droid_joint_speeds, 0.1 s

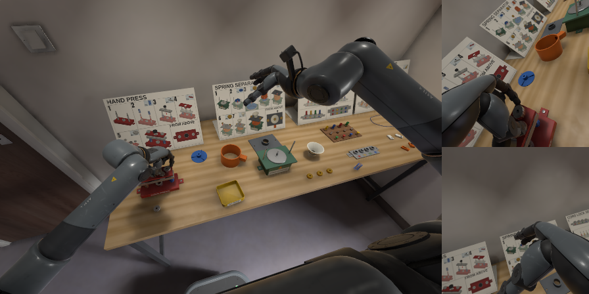R joints 10 78 13 123 -116 57 -94, 552 -224 417, 47 60 -64, 84 -53 12, 96, tips 17 -13 122, 29 106 123, 6 107 125, -18 107 121. L joints 22 40 -36 115 36 -68 18, 554 102 122, 1 -1 -100, -83 56 -1, 18, tips 17 -22 123, 26 -71 125, 6 -44 75, -13 -40 67. Torso joints 702. Base. Head -14 47. Camera 127 -20 657, 66 -17 -73, -25 -97 0

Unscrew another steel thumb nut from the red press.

[-0.01, 0.00, 0.01, 0.00, 0.00, 0.00, 0.00, 0.00, 0.000, 0.000, 0.000, 0.000, 0.000, 0.000, 0.000, 0.000, 0.000, 0.000, 0.000, 0.000, 0.00, 0.00, 0.00, 0.01, 0.00, 0.00, 0.00, 0.87, 0.000, 0.000, 0.000, 0.000, 0.000, 0.000, 0.000, 0.000, 0.000, 0.000, 0.000, 0.000, 0.000, 0.000, 0.000, 0.00, 0.00, 0.00]
